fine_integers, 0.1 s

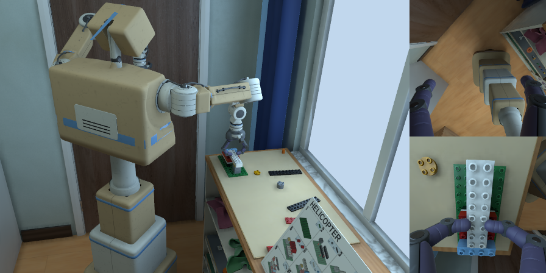R 430 -318 944, 1 0 -100, -66 75 -1, 18, tips 0 -17 128, 0 17 129. L 373 168 1181, 0 0 -100, 0 -100 0, 126, tips 0 75 146, 0 -74 147. Base. Camera -1020 -885 1857, 79 40 -46, 46 -89 3
42968,-31750,94358,-11100,29260,-107,1754,0,-1738,12849,0,1677,12876,37271,16812,118144,31414,9,-24,12610,0,7456,14601,0,-7406,14654,0,0,0

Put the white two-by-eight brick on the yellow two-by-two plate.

42833,-31768,92945,-11108,29296,-57,281,0,-698,12493,0,43,12262,37309,16790,118155,31420,3,-22,12610,0,7458,14600,0,-7410,14652,-9,15,-3
